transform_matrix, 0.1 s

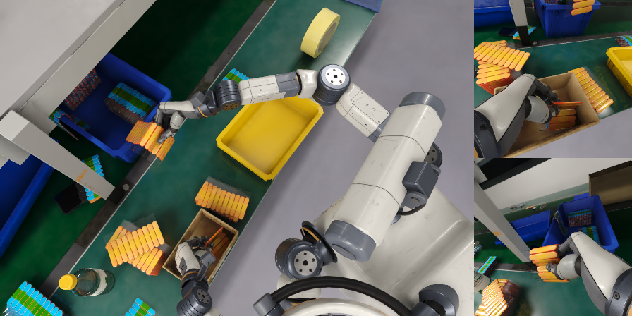R 514 261 1004, -20 79 -58, 97 25 0, 0, tips 15 40 124, 21 51 126, 4 54 125, -12 43 120, -27 49 109. L 236 320 856, 6 -62 -79, -92 -33 19, 0, tips 15 -38 124, 23 -53 126, 3 -53 125, -13 -48 121, -27 -50 109. Camera 101 311 1796, 28 -21 -94, -61 -79 -1
right matrix: -0.143 0.969 -0.199 0.514 0.557 0.245 0.793 0.261 0.818 0.003 -0.575 1.004; gripper: 0.000; thumb: 0.015 0.040 0.124; index: 0.021 0.051 0.126; middle: 0.004 0.054 0.125; ring: -0.012 0.043 0.120; little: -0.027 0.049 0.109
left matrix: 0.381 -0.923 0.059 0.236 -0.713 -0.334 -0.616 0.320 0.588 0.193 -0.785 0.856; gripper: 0.000; thumb: 0.015 -0.038 0.124; index: 0.023 -0.053 0.126; middle: 0.003 -0.053 0.125; ring: -0.013 -0.048 0.121; little: -0.027 -0.050 0.109

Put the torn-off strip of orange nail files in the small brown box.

right matrix: -0.143 0.970 -0.199 0.514 0.557 0.245 0.793 0.261 0.818 0.003 -0.576 1.004; thumb: 0.020 0.067 0.112; index: 0.019 0.032 0.117; middle: 0.005 0.045 0.120; little: -0.028 0.049 0.109
left matrix: 0.380 -0.923 0.059 0.236 -0.713 -0.333 -0.616 0.320 0.589 0.193 -0.785 0.856; gripper: 0.010; thumb: 0.015 -0.033 0.124; index: 0.023 -0.061 0.126; middle: 0.003 -0.060 0.125; ring: -0.014 -0.059 0.121; little: -0.027 -0.061 0.109
